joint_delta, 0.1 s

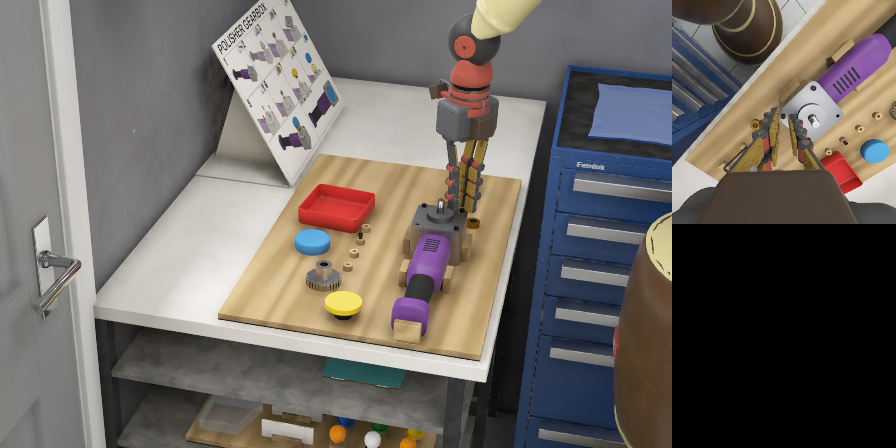R joints 16 3 34 107 1 36 -151, 476 -121 96, 0 0 -100, 71 70 0, 14. Torso joints 258. Base. Camera 385 1549 943, 15 -87 -48, -98 -19 2

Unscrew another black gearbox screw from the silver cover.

R502497501504500497758501 B500500500
